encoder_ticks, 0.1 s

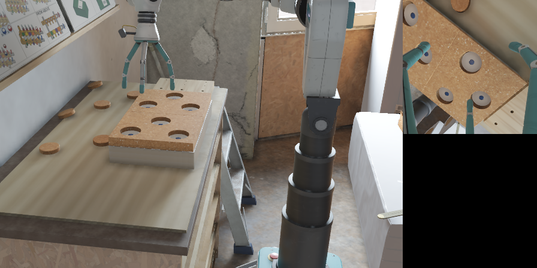R joints 91 44 -91 90 -79 79 -51, 546 -99 143, -2 25 -97, 10 -96 -25, 170, tips 0 -92 200, 79 45 200, -79 45 200. Torso joints 384. Base. Camera 169 1370 690, 12 -90 -43, -99 -14 1
3087,2552,1008,3077,1147,2945,1471,170,0,-92,200,79,45,200,-79,45,200,384,0,0,2048

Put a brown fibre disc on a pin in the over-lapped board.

3110,2588,995,3087,1085,2932,1614,150,0,-80,200,69,40,200,-69,40,200,384,0,0,2048
